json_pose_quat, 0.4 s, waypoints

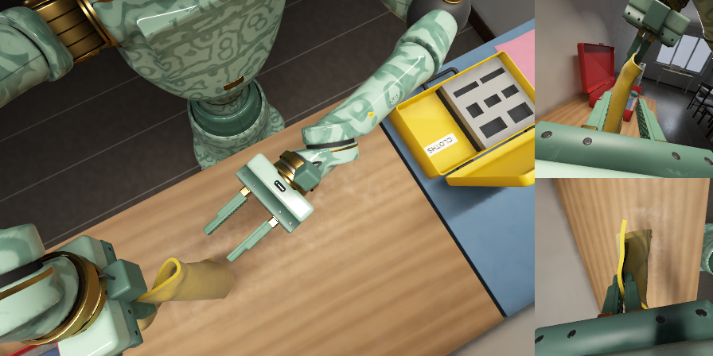R 532 -303 475, 27 -2 -96, -96 0 -27, 5. L 513 -182 440, 20 -98 -2, -98 -20 0, 39. Base. Camera 545 -128 874, -17 10 -98, 51 86 -1
{"right": {"position": [0.532, -0.303, 0.475], "rotation": [0.090, -0.700, 0.701, -0.102], "gripper": 0.005}, "left": {"position": [0.513, -0.182, 0.440], "rotation": [0.441, 0.555, -0.450, 0.542], "gripper": 0.039}, "base": [0.000, 0.000, 0.000]}

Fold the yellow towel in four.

{"right": {"position": [0.533, -0.306, 0.495], "rotation": [0.089, -0.699, 0.702, -0.103], "gripper": 0.003}, "left": {"position": [0.513, -0.183, 0.441], "rotation": [0.438, 0.560, -0.446, 0.543]}}
